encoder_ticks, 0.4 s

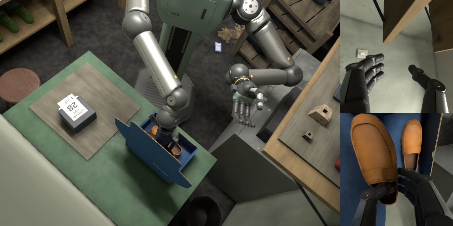R joints 107 -7 -121 50 -63 32 7, 678 52 158, 10 15 -98, -83 55 0, 0, tips 0 -10 144, 23 10 146, 0 8 146, -23 6 146. L joints 60 57 -72 133 74 -48 -158, 614 271 492, 91 12 41, -42 13 90, 55, tips 0 37 145, 23 -36 147, 0 -36 147, -23 -36 147. Torso joints 697. Base. Camera 1019 -38 1197, -43 7 -90, -21 96 17
3263,1969,675,2617,1336,2417,2129,0,0,-10,144,23,10,146,0,8,146,-23,6,146,2725,2693,1224,3561,2890,1508,252,55,0,37,145,23,-36,147,0,-36,147,-23,-36,147,697,0,0,2048

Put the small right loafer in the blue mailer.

3239,1975,678,2631,1350,2387,2137,0,0,12,132,23,-1,141,0,-6,140,-23,-4,140,2725,2693,1224,3561,2890,1508,252,55,0,37,145,23,-36,147,0,-36,147,-23,-36,147,697,0,0,2048
